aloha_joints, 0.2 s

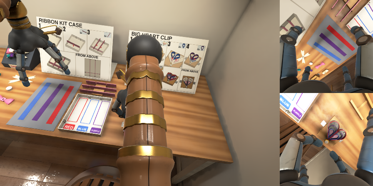R joints 7 -25 -21 121 -9 -97 97, 334 -121 123, 0 0 -100, 7 -100 0, 39, tips 0 -29 163, 146 0 157, 0 30 163, -138 0 165. L joints 0 -5 13 111 1 -106 77, 479 341 159, 0 0 -100, 0 -100 0, 195, tips 0 110 179, 110 0 179, 0 -110 179, -110 0 179. Torso joints 638. Camera 67 -150 569, 67 7 -74, 19 -98 8
[-0.005, -0.090, 0.232, 1.942, 0.020, -1.855, 1.351, 1.00, 0.000, 0.110, 0.179, 0.110, 0.000, 0.179, 0.000, -0.110, 0.179, -0.110, 0.000, 0.179, 0.122, -0.445, -0.363, 2.115, -0.151, -1.690, 1.695, 0.20, 0.000, -0.029, 0.163, 0.146, 0.000, 0.157, 0.000, 0.030, 0.163, -0.138, 0.000, 0.165, 0.638]

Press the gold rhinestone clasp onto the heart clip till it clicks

[-0.005, -0.091, 0.232, 1.943, 0.021, -1.855, 1.351, 1.00, 0.000, 0.110, 0.179, 0.110, 0.000, 0.179, 0.000, -0.110, 0.179, -0.110, 0.000, 0.179, 0.125, -0.409, -0.402, 2.147, -0.156, -1.765, 1.723, 0.20, 0.000, -0.029, 0.163, 0.146, 0.000, 0.158, 0.000, 0.030, 0.163, -0.142, 0.000, 0.161, 0.638]
